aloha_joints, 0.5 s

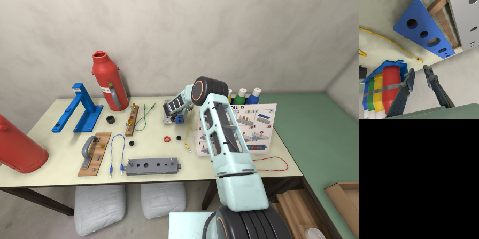R joints -5 73 23 75 66 -51 130, 777 70 79, 71 -40 -58, 49 87 -1, 30. Torso joints 426. Base. Head 0 47. Camera 0 135 782, 68 0 -73, 0 -100 0
[-0.079, 1.274, 0.393, 1.305, 1.147, -0.893, 2.270, 0.21, 0.426, 0.000, 0.000, 0.000, -0.001, 0.819]

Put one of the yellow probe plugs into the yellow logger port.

[-0.080, 1.318, 0.382, 1.261, 1.120, -0.882, 2.284, 0.21, 0.426, 0.000, 0.000, 0.000, -0.002, 0.819]
